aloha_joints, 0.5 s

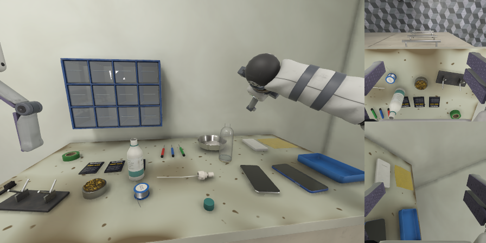R joints 137 36 90 74 34 87 9, 636 -372 282, 74 -62 -26, -18 -54 82, 120. L joints 170 38 71 83 -46 -115 47, 343 220 230, 0 0 -100, 0 100 0, 120. Torso joints 393. Camera 148 -12 306, 97 -12 -23, -12 -99 0
[2.963, 0.670, 1.240, 1.456, -0.796, -2.003, 0.825, 1.00, 2.385, 0.632, 1.578, 1.286, 0.595, 1.523, 0.159, 1.00, 0.393]

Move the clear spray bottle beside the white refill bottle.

[2.964, 0.669, 1.240, 1.457, -0.796, -2.003, 0.826, 1.00, 2.285, 0.807, 1.702, 1.551, 0.749, 1.454, 0.388, 1.00, 0.393]
